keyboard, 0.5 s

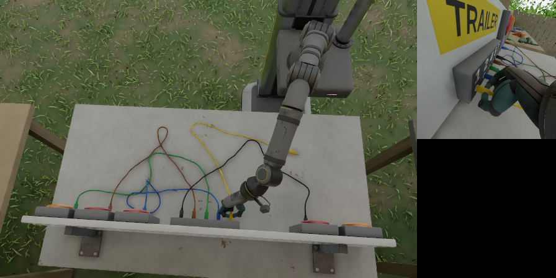R 37 1059 97, -4 83 -56, -100 0 7, 1, tips 13 29 90, 15 48 92, 6 38 53. Base. Camera 1120, -3 94 34, 100 4 0

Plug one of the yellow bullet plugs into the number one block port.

> a4 f1 w7 x1 thumb -1 -1 2 index 0 1 2
